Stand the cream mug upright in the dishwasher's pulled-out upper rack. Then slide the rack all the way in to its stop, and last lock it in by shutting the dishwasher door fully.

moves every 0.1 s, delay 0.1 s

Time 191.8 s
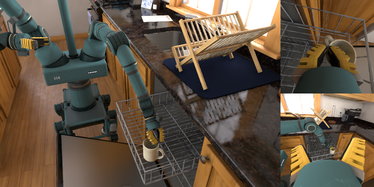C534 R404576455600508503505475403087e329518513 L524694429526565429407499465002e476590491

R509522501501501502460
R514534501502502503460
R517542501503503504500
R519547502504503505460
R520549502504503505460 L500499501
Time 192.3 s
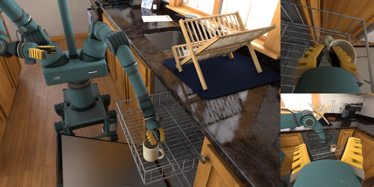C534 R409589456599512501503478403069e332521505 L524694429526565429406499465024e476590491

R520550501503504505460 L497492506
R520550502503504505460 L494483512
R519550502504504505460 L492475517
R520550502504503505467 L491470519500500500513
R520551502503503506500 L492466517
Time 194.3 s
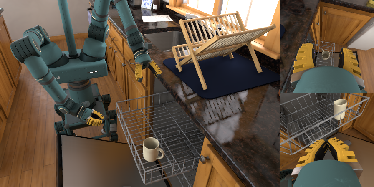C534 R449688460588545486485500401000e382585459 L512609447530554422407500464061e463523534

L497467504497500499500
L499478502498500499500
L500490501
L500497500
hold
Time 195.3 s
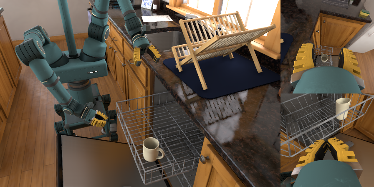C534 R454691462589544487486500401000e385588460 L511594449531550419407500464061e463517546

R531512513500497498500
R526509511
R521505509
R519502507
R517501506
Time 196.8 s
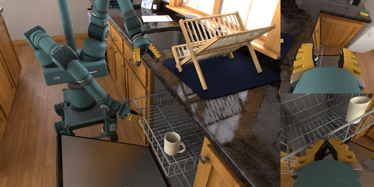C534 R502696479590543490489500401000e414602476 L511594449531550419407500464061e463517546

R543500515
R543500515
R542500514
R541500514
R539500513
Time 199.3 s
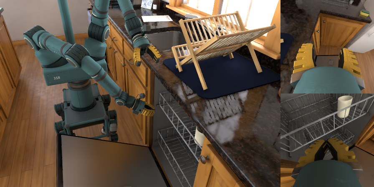C534 R517693486590542490489500401000e425605489 L511594449531550419407500464061e463517546

R448506486500503499500
R447509485500503500500
R448509485500503500500
R448509485500503499500
R448509485500503499500
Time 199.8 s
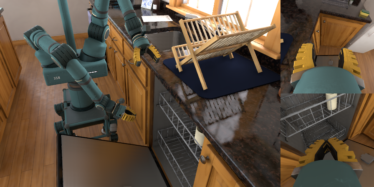C534 R489697478590541485483499401000e413600476 L511594449531550419407500464061e463517546

R449510486500503500500
R448510486500503500500
R448509486500503499500
R448509486500503499500
R448509485500503499500
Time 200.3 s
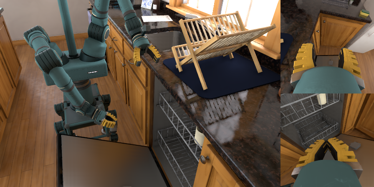C534 R462702470589540479478500403000e399601466 L511594449531550419407500464061e463517546

R449509486500503499500
R449510486500503499500
R448510486500503500500
R448509485500503500500e471508491
R448509485500503499500e471507492
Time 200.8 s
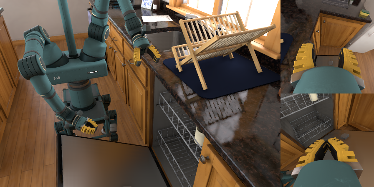C534 R434707462588540474472500404000e382605458 L511594449531550419407500464061e463517546

R450509486500503499500
R449509486500504500500
R449509486500504500500
R448509486500503499500e470509497
R448509485499503499500
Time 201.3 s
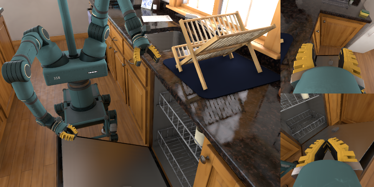C534 R406711455587539469466500406000e365609454 L511594449531550419407500464061e463517546

R450510486499503499500
R450512486500503500500
R454518487500503500500e475518503
R459524488e479525505
R466531490e480532508
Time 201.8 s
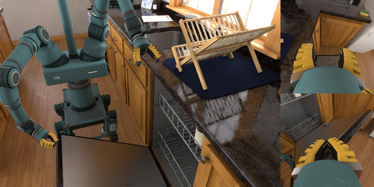C534 R380719447586538464462500408000e349615454 L511594449531550419407500464061e463517546

R472534491500501500500e484534510
R478536493e487537512
R481536495e488536514
R486529495e492529512
R491520497
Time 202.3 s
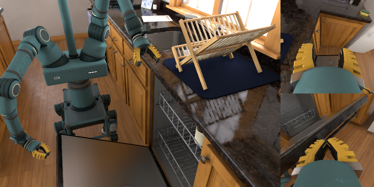C534 R367737443585537464461500408000e341634460 L511594449531550419407500464061e463517546

R495510498
hold
hold
hold
R504510501
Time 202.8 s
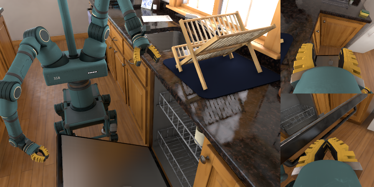C534 R365740443585537464461500408000e339639462 L511594449531550419407500464061e463518546

R508520503
R513523505
R517521506
R522518508
R523513508
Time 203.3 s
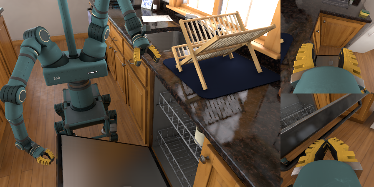C534 R372750445585537464461500408000e341647467 L511594449531550419407500464061e463518546

R522505507e514504501
R520497507
R515490506500499500500
R512484504
R514478504500499500500
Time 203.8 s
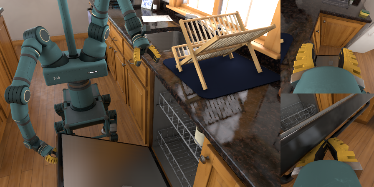C534 R381750448586537464461500408000e347648466 L511594449531550419407500464061e463517546

R517472505500499500500
R523463507500498500500e516465483
R528456509500497500500e520458482
R531453510501497500500e520455484
R532454510501497500500e519455487
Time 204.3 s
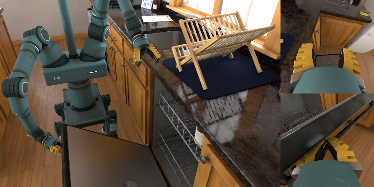C534 R392732452587537467465499406000e353632459 L511594449531550419407500464061e463517546

R533455511500497500500e520458491
R535456511500497499500e522460494
R536458512500497499500
R538459512500497499500
R539460513500497499500
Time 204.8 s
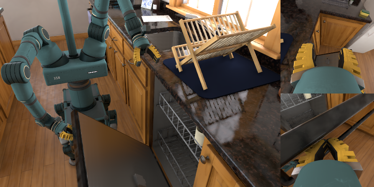C534 R410710458588538472470499405000e364610454 L511594449531550419407500464061e463517546

R540461513501496499500
R541463514501496499500
R540466514500497499500e526468508
R542467515500497499500e526471510
R543468516500497500500e523470511
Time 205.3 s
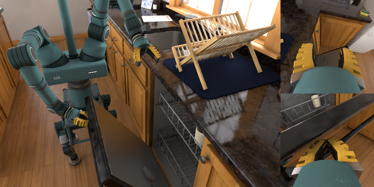C534 R431691465590538477475500403000e376592457 L511594449531550419407500464061e463517546

R545469516500496500500e523474513
R546471517500496499500e526475515
R547473517501497499500
R548474517501497499500
R549476517500496499500
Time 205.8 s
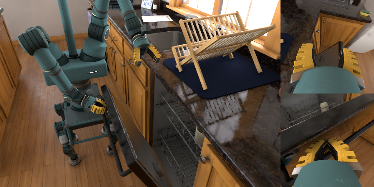C534 R455676473591538482481500402000e389578464 L511594449531550419407500464061e463517546

R550478517500496499500
R550480517500497499500
R550482517500497500500
R551484518500497500500
R551486518500497499500
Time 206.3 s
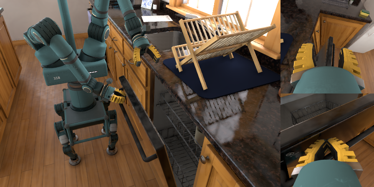C534 R481665482592538488487500401000e402570474 L511594449531550419407500464061e463517546

R551488518500497499500
R549490517500497500500
R543492514500497500500
R534495511
R524497507500499500500
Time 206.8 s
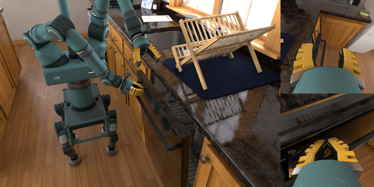C534 R506659491592538493492500400000e414570484 L511594449531550419407500464061e463517546

R519498505
R516499505
R516499505500499499500
R515499504
R514499504
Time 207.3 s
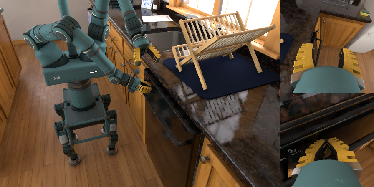C534 R515658494593537494494500400000e419572489 L511594449531550419407500464061e463517546

R514499505500499500500
R512500504
R507500502
hold
hold
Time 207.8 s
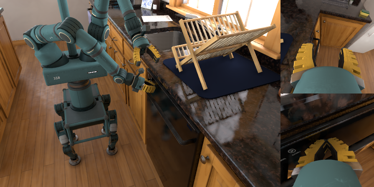C534 R520658496593537495495500400000e422574491 L511594449531550419407500464061e463517546

R493495502
R480490502500500500540
R465485501500501501540
R456481501500502502540
R456482502501504504540e485458513
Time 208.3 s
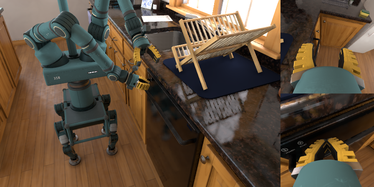C534 R510653497592538494494500400000e418568490 L511594449531550419407500464061e463517546

R457483502501506507540e499448545
R457481502501507508540e507446570
R453476500501509508540e502449576
R451476499502510508528e493457565
R454478499502509508500e485465549
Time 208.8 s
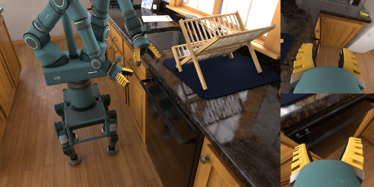C534 R486643497586549485482501402086e415542513 L511594449531550419407500464061e463518546

R463483499501507507500e483474534
R472487500500506506500e484481522
R483493500e490489512
R493497500e496495506
Re500499502
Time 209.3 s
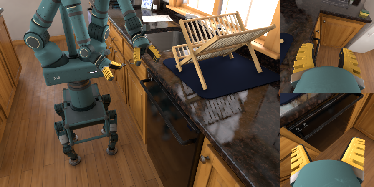C534 R470636497579557477473500404087e408530529 L511594449531550419407500464061e463517546

R500500500
hold
hold
hold
hold
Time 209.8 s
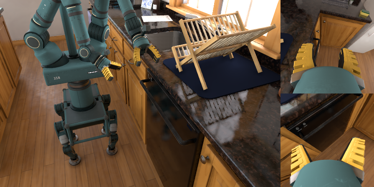C534 R470636497579557477473500404087e408529530 L511594449531550419407500464061e463517546

hold
hold
hold
hold
hold
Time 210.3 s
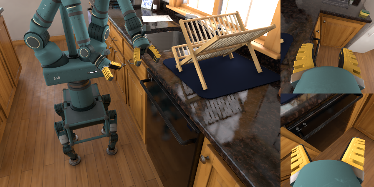C534 R470636497579557477473500404087e408529530 L511594449531550419407500464061e463517546

done
